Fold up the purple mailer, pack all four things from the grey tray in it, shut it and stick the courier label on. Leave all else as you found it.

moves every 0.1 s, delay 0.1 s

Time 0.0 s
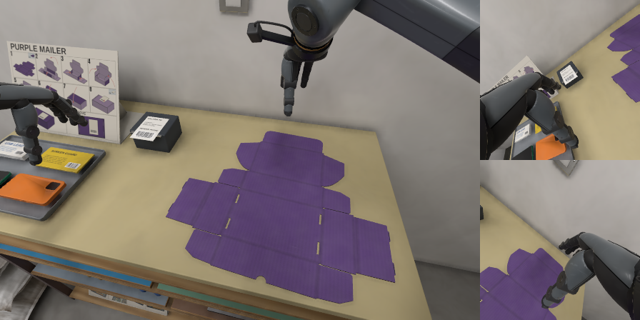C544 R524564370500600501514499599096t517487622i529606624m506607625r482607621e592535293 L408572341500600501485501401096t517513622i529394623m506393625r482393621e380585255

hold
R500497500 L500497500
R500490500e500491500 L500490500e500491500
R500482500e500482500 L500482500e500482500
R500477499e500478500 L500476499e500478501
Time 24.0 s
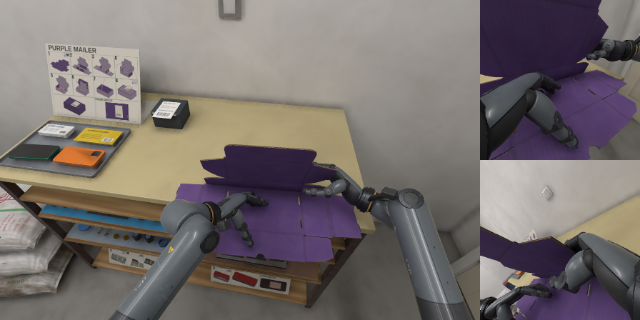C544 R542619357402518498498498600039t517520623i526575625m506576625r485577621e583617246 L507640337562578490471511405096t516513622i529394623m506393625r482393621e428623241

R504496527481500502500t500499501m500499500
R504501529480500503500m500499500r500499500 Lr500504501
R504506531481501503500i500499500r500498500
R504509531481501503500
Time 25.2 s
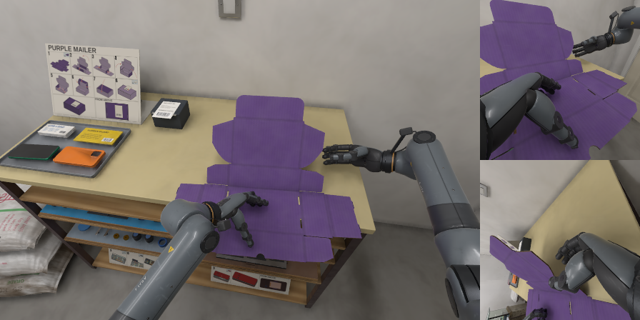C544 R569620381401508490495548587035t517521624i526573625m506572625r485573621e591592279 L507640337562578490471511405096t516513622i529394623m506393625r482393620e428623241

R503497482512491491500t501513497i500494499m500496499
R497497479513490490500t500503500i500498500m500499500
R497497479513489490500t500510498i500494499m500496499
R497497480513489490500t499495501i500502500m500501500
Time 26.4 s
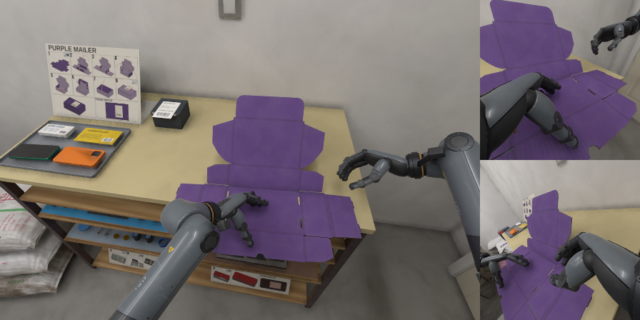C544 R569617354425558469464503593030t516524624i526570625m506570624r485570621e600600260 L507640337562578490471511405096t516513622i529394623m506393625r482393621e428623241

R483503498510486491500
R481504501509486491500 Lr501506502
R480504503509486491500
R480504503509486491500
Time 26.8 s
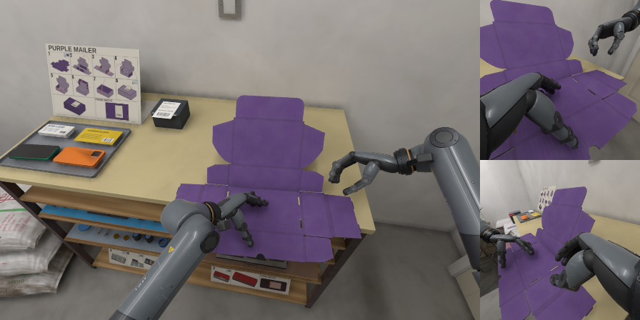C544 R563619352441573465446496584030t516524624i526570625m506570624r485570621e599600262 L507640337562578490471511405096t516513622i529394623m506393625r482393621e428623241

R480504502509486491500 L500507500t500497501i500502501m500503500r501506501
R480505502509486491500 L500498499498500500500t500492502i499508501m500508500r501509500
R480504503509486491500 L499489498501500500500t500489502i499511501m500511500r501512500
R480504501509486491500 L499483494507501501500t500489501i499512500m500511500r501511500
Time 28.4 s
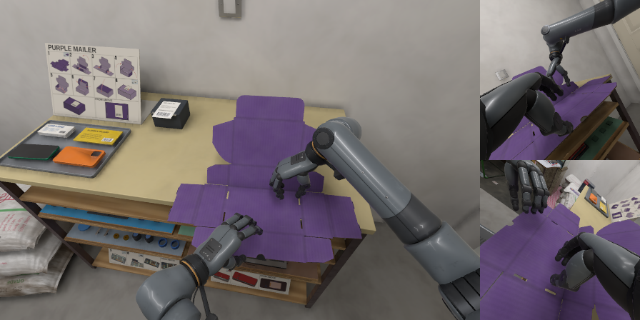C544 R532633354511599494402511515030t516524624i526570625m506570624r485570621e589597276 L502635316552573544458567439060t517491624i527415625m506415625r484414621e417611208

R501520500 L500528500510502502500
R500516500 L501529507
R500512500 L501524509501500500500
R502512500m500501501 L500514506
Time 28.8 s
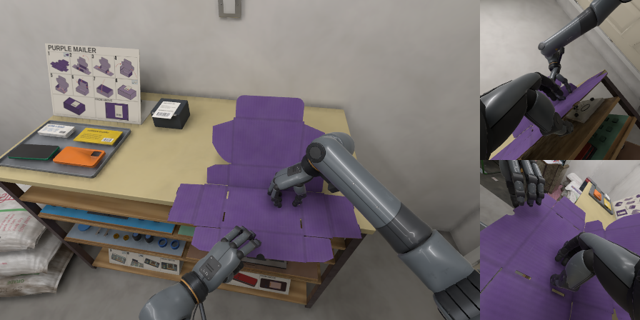C544 R532642354510599495402511515028t516524624i525568624m506569624r485570621e587599275 L501644315551567554454574451060t517491624i527415625m506415625r484414621e416610209

R503511500499500499500i500503501
Ri500504501m500503502 L501501503
Ri500505502
Ri500506502m500504502 L501500504
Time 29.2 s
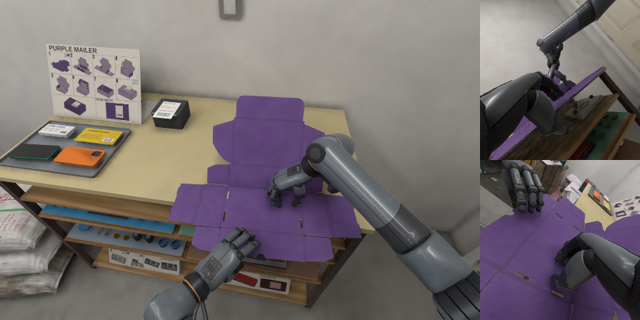C544 R532642354509600496402510515027t516524624i525567624m506568623r485570621e587599276 L501648317551567555454575451060t517491624i527415625m506415625r484414621e417612211

L503498513500499500500
Ri501507502m500505503 L504494523499497500500
L503481519498496501500
Ri501508502 L502468510497496502500
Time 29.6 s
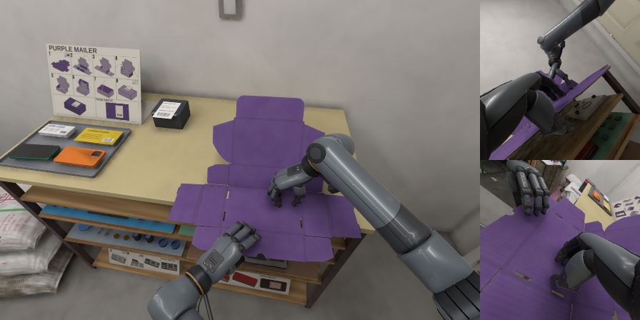C544 R532642354509600496402510515027t516524624i525567624m506568624r485570621e587599276 L502647322550567555455574450060t517491624i527415625m506415625r484414621e419614214

Rm500506503 L502464510496496504500
Ri501509501 L503465517494495506500t500498500
Rm500506502 L504472524492494507500t500496500
Ri501509501 L504480529490494507500t500495500e523516528
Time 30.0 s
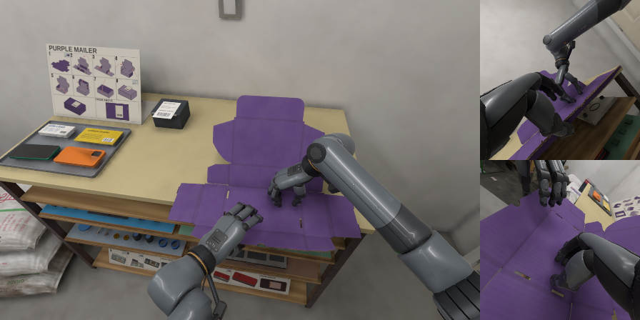C544 R532642355509600496402510515028t516524624i525568625m506569624r485570621e587599276 L503633327542573554455568443064t517495624i527415625m506415625r484414621e427616213

R502512499 L505487534490494507500t500493500e513517543
Ri501508502 L505495537491493507500t500490500e507515551
L505503537492493506500t499489500e502511551
L504510534493493504500t499489500e498506546
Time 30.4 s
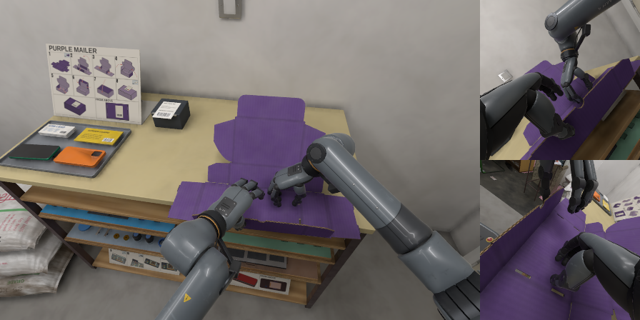C544 R532642355509600497402509516030t516524624i526569624m506570624r485570621e587599276 L504627340529584546455554429066t517497623i527415625m506415625r484414621e434623229

L503513528495494503500t499488500e496502536
Ri501509501 L502512521497496502500t500488500e495500526
L501509513t500489500e496499514
L500505504
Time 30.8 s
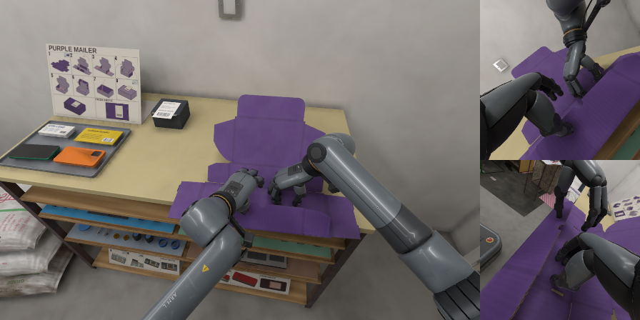C544 R532642355509600497402509516030t516524624i526570625m506570624r485570621e587599276 L504630351521589541460546421061t516492623i527415625m506415625r484414621e432624246

L499498491503503499500t500491500
Rm500505503 L498492478506506497500
L496493465509508495500
L493498459509509493500t501495500i500503500m500503500r500502500
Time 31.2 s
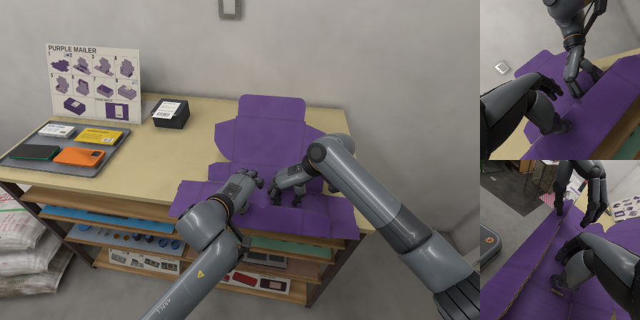C544 R532642355509600496402509516030t516524624i526570625m506570624r485570621e587599275 L504628346524587543457550424055t516486623i527415625m506415625r484414621e429623241

L487502466503508493500t501501500i500505500m500505500r500505500
L481503477496506493500t500503500m500505500
L476500491488504495500t500504500i500505500m500505500r500505500
L474495501483502498500i500505500m500506500r500505500
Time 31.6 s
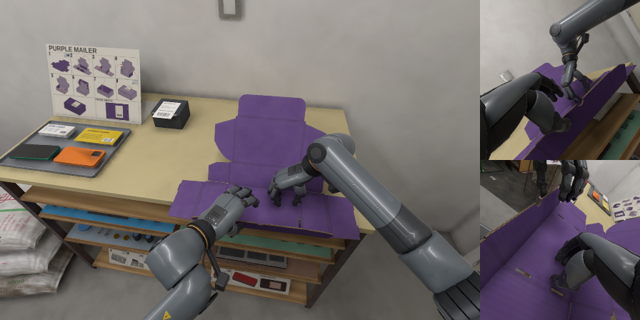C544 R532642355509600497402509516030t516524624i526570625m506570625r485570621e587599276 L499626331538581545455558432049t517484623i527419625m506419625r484418621e415617226

Ri501507502 L474493505481501499500i500505500m500506500r500505500
L473493506480501499500i500505500m500506500r500505500
L473493511481500498500i500505500m500506500r501506500
L474494518482498496500i500505500m500506500r501506500
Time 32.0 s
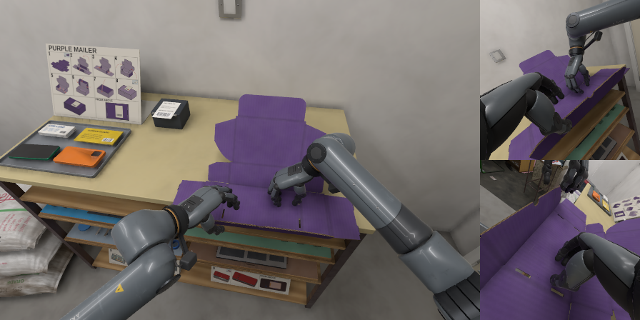C544 R532642355509600497402509516030t516524624i526570625m506570625r485570621e587599275 L486623331542589517456537418044t517487623i526426625m506427625r485425621e394605240

Ri501508501m500505502 L476498531484494493500i500505500m500506500r501506500
L479502543487490491500i500505500m500506500r501506500
L481504550489488491500i500505500m500506500r501506500
L482505553490488491500i500505500m500506500r501506500
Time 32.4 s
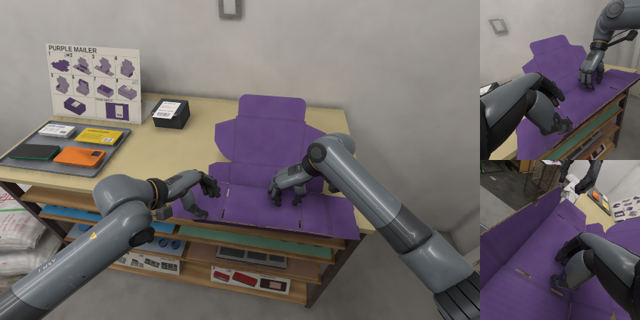C544 R532642355509600497402509516030t516524624i526570625m506570625r485570621e587599275 L477621342550587504466523409038t517487623i526431625m506433625r485431621e391602248

L482505553490487490500i500505500m500506500r501506499
Ri501508500 L483506553491487490500i500505500m500506499r501506499
L488508553492489492500i500505500m500506499r501506500
Rm500505502 L495510553494491494500i499505500m500506500
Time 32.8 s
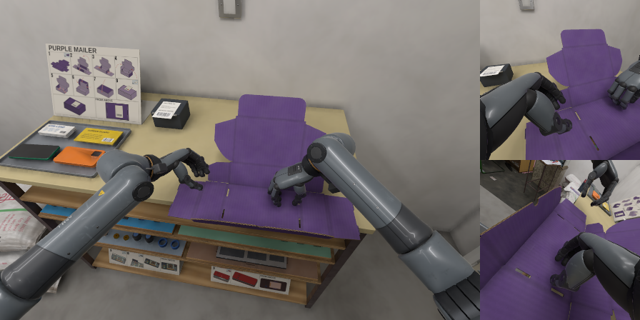C544 R532642355509600497402509516030t516524624i526570625m506570625r485570621e587599275 L469623365562578502487512402031t517487623i525437625m506441625r486439621e396604261

Ri501507501 L506513548496494496500i499506500r500505500
L513514542i499506500m500504500r501506500
L515513533i499506500
L512511524t500491500i500503499
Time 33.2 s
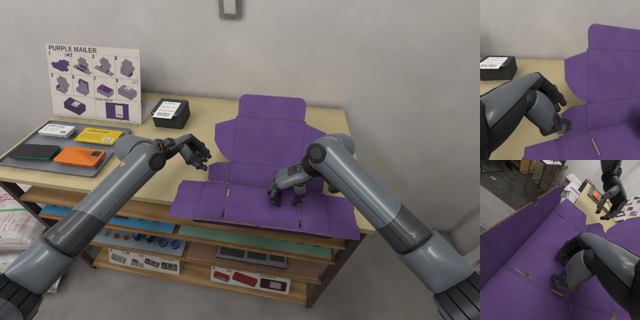C544 R532642355509600497402509515030t516524624i526571624m506570624r485570621e587599275 L470627386568573502496506400025t517487623i524444625m506447625r487445621e405605277

Rm500506503 L507507513t501479498i499507497m500504498
L503503505t500491500i500502500m500501500
Ri501506502 Lt500492501
Lt500496501
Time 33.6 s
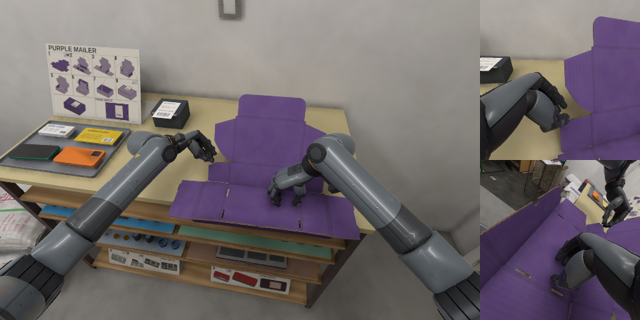C544 R532642355509600497402509515030t516524624i526571624m506570624r485570621e587599275 L473629392567574502496506400006t517473623i524450624m506450624r487448621e409604282

Lt500494500
Lt500492500
L500503503t500493500
Lt500494500
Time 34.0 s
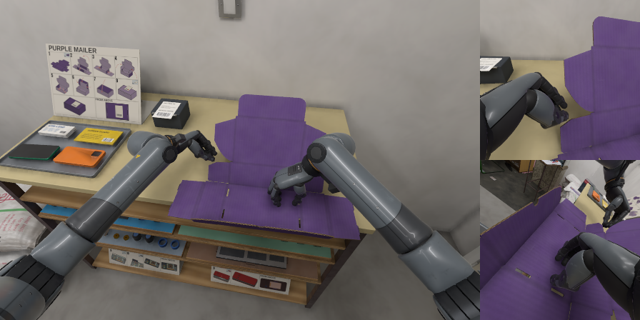C544 R532642355509600497402509516030t516524624i526571625m506570625r485570621e587599275 L473629392567574503497507400002t517468624i524449625m506449624r487448621e409605282

L500503503t500494500
Lt500494500
Lt501489497i500506498m500502499
Ri500506501m500506502 Lt502479491i499512494m500505497
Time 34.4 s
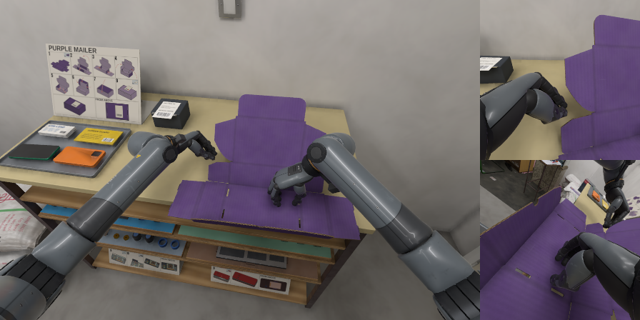C544 R532642355509600497402509516030t516524624i526570625m506570625r485570621e587599275 L473630392567574503497507400000t517461624i524448625m506449624r487448621e410605283

Lt502487494i499509496m500503498
Ri500505501 Lt502491496i499506497m500502499
L502504502t501499499i500502499m500500501
L506512501500502500500t500499499
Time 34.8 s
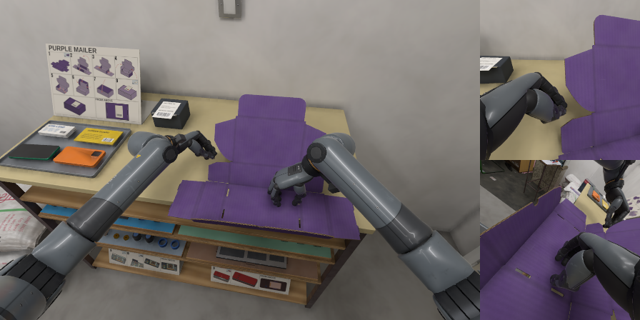C544 R532642355509600496402509516030t516524624i526570625m506570625r485570621e587599275 L473630392567574503497507400000t516458623i524449625m506450624r487448621e410605283

L508516496500503500500i500502500
L504512485t500498499m500500499
L500504474499501500500
L503495467t501492497i499507497m500503498
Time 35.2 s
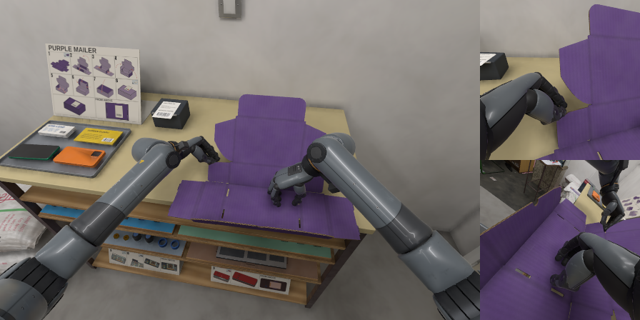C544 R532642355509600496402509516030t516524624i526570625m506570625r485570621e587599275 L475634388568574502494508400000t517457622i524447626m506449624r487448621e408607278

L510493465499501500500t502483493i499514494m500506497
Rm500507502 L519494466t501490496i499508496m500504498
L524495471500499500500t501499500i500502499m500501500
L528499479502495500500t500502500i500501499m500500501
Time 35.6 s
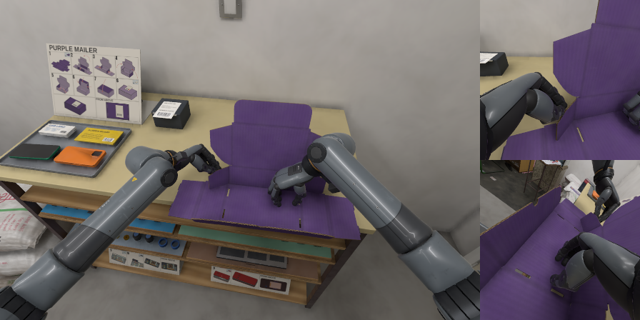C544 R532642355509600496402509516030t516524624i526570625m506570624r485570621e587599275 L479630375567574500493507400000t516456622i524449625m506450624r487448621e406609270

L530501488504492500500t500502500
L528503496505489501500i500501500
L523505502505488501500m500500499
L519507506505489501500i500501500m500500499
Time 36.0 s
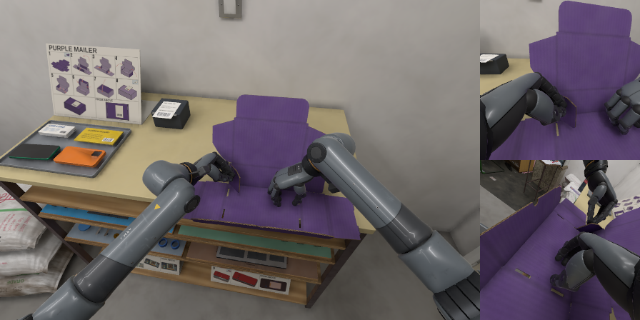C544 R532642355509600496402509516030t516524624i526570625m506570624r485570621e587599275 L491630368565574514507513401000t516459622i524448625m506450625r487448621e420619260

L515508507505490501500t500499500
Ri500504501 L511506507504492501500
L508502506502495500500m500501500
L503492503
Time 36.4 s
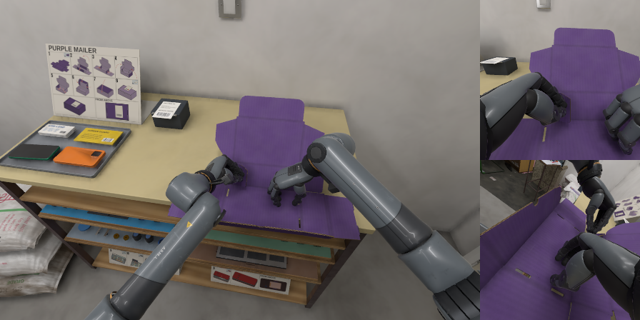C544 R532642355509600496402509516030t516524624i526571625m506570624r485570621e587599275 L496633371562574526518519404000t516459622i524448625m506449624r487448621e430623257

L498480500499501500500i500502499
L494470498498504500500
L489467494498506500500t500498500
L478477483498509499500e462490498
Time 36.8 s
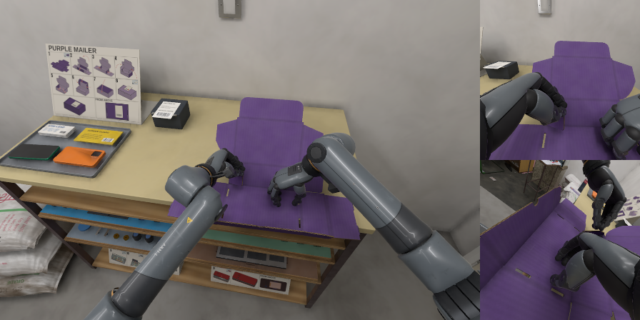C544 R532642355509600496402509516030t516524624i526571625m506570624r485570621e587599275 L496624370562574526518518403000t516459622i524448625m506450624r487448621e429622259

L468488472498512499500
Ri500503501 L462497466498514499500
Rm500506503 L461502465498515498500
L461504464498515498500
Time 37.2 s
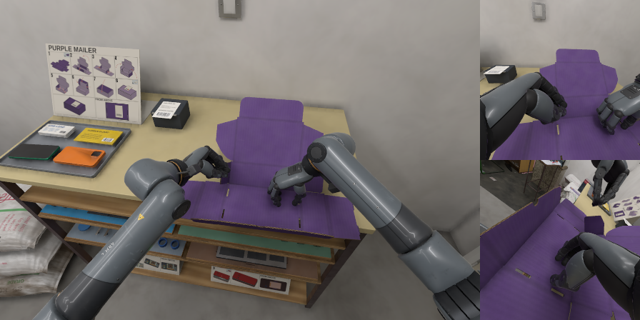C544 R532642355509600496402509516030t516524624i526570625m506570624r485570621e587599275 L482617356567574511499516401000t516459623i524448625m506450624r487448621e404613250

L464506463498513497500
L473511461500508493500
L482517460502502489500
Rm500508503 L491522462502496486500
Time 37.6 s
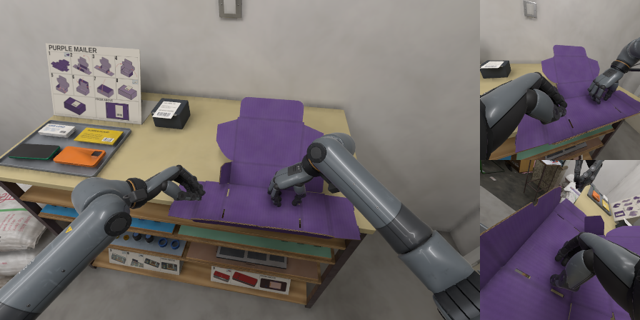C544 R532642355509600496402509516029t516524624i526569625m506569625r485570621e587599275 L469619340572570501485516402000t516459623i524448625m506450624r487448621e392603236

L497526468502494486500
L499533479502495490500
L499535494501497495500
Ri500504500 L499524514499501502500t501498500
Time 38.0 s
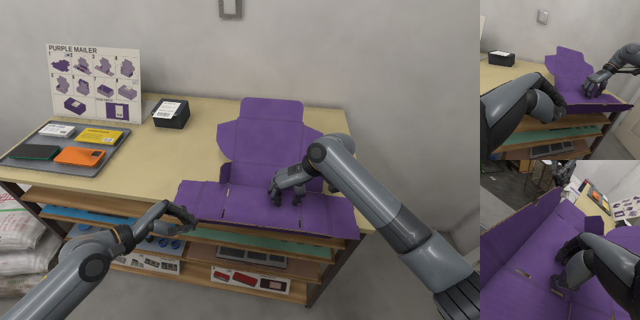C544 R532642355509600497402509516030t516524624i526570625m506570625r485570621e587599276 L467630326583555509496522403000t516459623i524448625m506450624r487448621e394598216

L500510527498505508500
Rm500508502 L502501530497506511500
L505497526496506512500i500503499
L507495520496505512500t500498499
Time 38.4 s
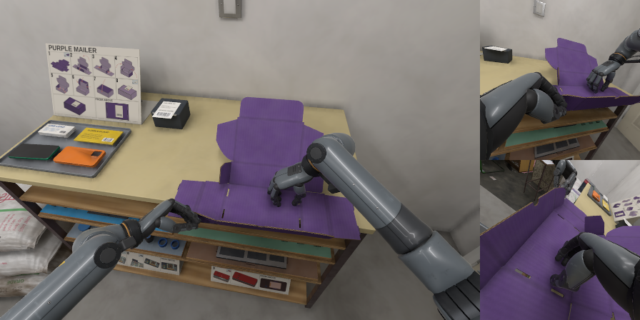C544 R532642355509600497402509516030t516524624i526570624m506569624r485570621e587599275 L467636334579562504489520403000t516459623i524448625m506450624r487448621e393601227

Rm500508503 L509495516497505512500
L510496515497505511500
Ri500503501 L512496515497505511500
L518495513496505512500
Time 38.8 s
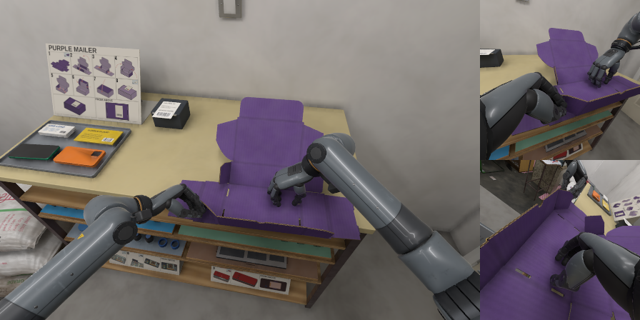C544 R532642355509600497402509516030t516524624i526570624m506570624r485570621e587599275 L470634342565576493477511403000t516459623i524448625m506450624r487448621e393604244

Ri500503502 L525494511496505512500t500499500i500501500
L532494509497503509500t500502500i500498500m500497500r500497500
L536495506498502506500t500504500i500495500m500495500r500496500
L535498503t500510500i501486501m500492500r499492499
